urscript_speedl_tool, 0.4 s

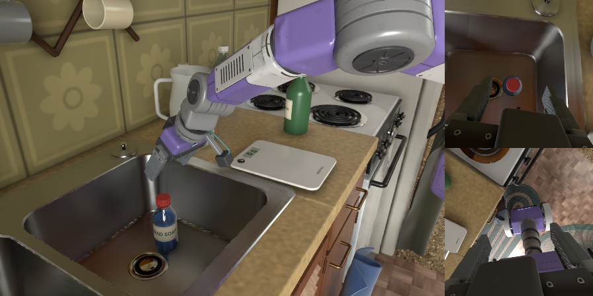R 514 121 926, 0 100 0, 98 0 21, 94. L -115 367 670, -44 82 37, 64 0 77, 80. Camera 1333, 0 44 90, 100 -1 0

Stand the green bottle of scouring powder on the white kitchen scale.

speedl(in_tool([0.000, 0.000, 0.000, 0.00, 0.00, 0.00]), a=5) # right
rq_move(0) # right
speedl(in_tool([0.069, 0.138, -0.171, -0.07, 0.00, 0.11]), a=5) # left
rq_move(38) # left
